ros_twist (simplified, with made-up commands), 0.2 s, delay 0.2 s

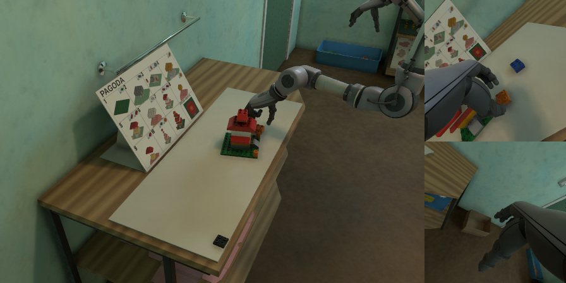R 401 -303 993, 1 -10 -100, 100 1 1, 96, tips 15 -12 123, 26 105 124, 5 106 125, -16 106 122, -40 102 103. L 469 385 819, -1 -1 -100, -98 -20 1, 47, tips 15 -16 124, 23 -78 125, 5 -78 125, -11 -40 66, -27 -38 60. Base. Camera -153 1403 1583, 52 -62 -59, -77 -64 0

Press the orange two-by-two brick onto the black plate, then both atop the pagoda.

right_twist: {linear: {x: 0.000, y: 0.000, z: 0.000}, angular: {x: 0.00, y: 0.00, z: 0.00}}
right_gripper: {position: 0.096}
right_thumb: {thumb_x: 0.000, thumb_y: 0.000, thumb_z: 0.000}
right_index: {index_x: 0.000, index_y: 0.000, index_z: 0.000}
right_middle: {middle_x: 0.000, middle_y: 0.000, middle_z: 0.000}
right_ring: {ring_x: 0.000, ring_y: 0.000, ring_z: 0.000}
right_little: {little_x: 0.000, little_y: 0.000, little_z: 0.000}
left_twist: {linear: {x: -0.002, y: 0.000, z: 0.000}, angular: {x: 0.00, y: 0.00, z: 0.00}}
left_gripper: {position: 0.047}
left_thumb: {thumb_x: 0.000, thumb_y: 0.000, thumb_z: 0.000}
left_index: {index_x: 0.000, index_y: 0.000, index_z: 0.000}
left_middle: {middle_x: 0.000, middle_y: 0.000, middle_z: 0.000}
left_ring: {ring_x: 0.000, ring_y: 0.000, ring_z: 0.000}
left_little: {little_x: 0.000, little_y: 0.000, little_z: 0.000}
cmd_vel: {linear: {x: 0.000, y: 0.000}, angular: {z: 0.00}}
